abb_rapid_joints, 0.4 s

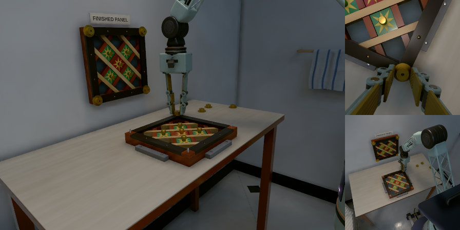R joints -6 37 107 0 36 80, 769 84 71, 0 0 -100, 96 28 0, 36. Torso joints 23. Base. Camera 92 876 359, 64 -71 -29, -75 -66 -3
MoveAbsJ [-6.5,37.1,106.5,0.0,36.3,80.1], vmax, fine, tool0;
g_MoveTo 35.9;
Set_torso [23.0];
Set_base [0.0,0.0,0.0];

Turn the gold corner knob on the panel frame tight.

MoveAbsJ [-6.4,37.1,106.5,0.1,36.3,40.9], vmax, fine, tool0;
g_MoveTo 35.4;
Set_base [-0.1,0.0,0.0];
